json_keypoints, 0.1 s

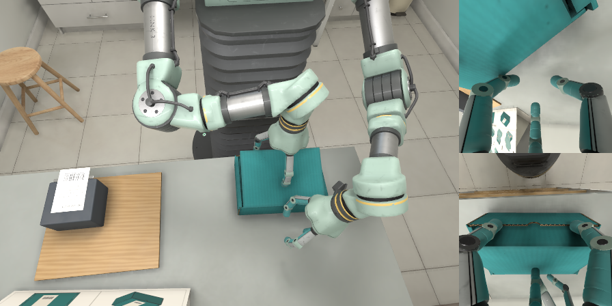R 425 32 93, 8 0 -100, 53 85 5, 122, tips 0 -68 147, 58 37 146, -61 35 146. L 603 41 62, 4 -42 -91, 23 89 -40, 59, tips 0 37 146, 33 -19 147, -32 -19 147. Base. Camera 708 -139 697, -46 5 -89, 10 100 1
{"right": {"points": [415.7, 31.3, 212.3, 387.4, -28.3, 89.5, 463.1, 91.7, 95.9], "thumb": [0.0, -68.1, 146.9], "index": [58.1, 36.6, 146.4], "middle": [-60.9, 35.0, 146.2]}, "left": {"points": [597.2, 91.1, 171.0, 611.5, 75.4, 46.5, 593.6, 5.7, 78.1], "thumb": [0.0, 36.7, 146.1], "index": [33.0, -19.1, 146.9], "middle": [-32.0, -18.6, 146.5]}, "base": [0.0, 0.0, 0.000]}

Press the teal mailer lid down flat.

{"right": {"points": [414.0, 31.5, 205.6, 381.5, -29.8, 83.7, 459.1, 93.0, 87.9], "thumb": [0.0, -70.1, 146.3], "index": [61.1, 35.5, 146.9], "middle": [-61.4, 34.9, 147.0]}, "left": {"points": [595.9, 91.0, 169.0, 611.2, 77.2, 43.8, 592.2, 4.2, 76.5], "index": [39.0, -18.1, 146.9], "middle": [-32.0, -18.7, 146.5]}, "base": [0.0, -0.1, 0.000]}
